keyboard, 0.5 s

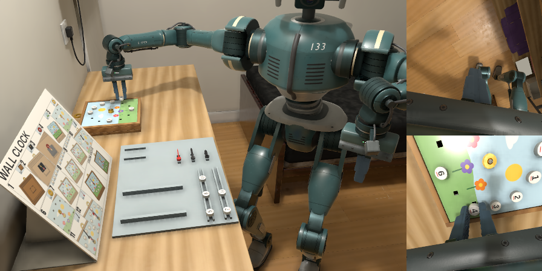R -343 620 1338, 0 100 1, -99 0 -14, 18. L 352 542 692, 0 100 1, -83 0 55, 0. Base. Camera 690, -1 52 85, 100 3 0

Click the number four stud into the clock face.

R> f9 x18
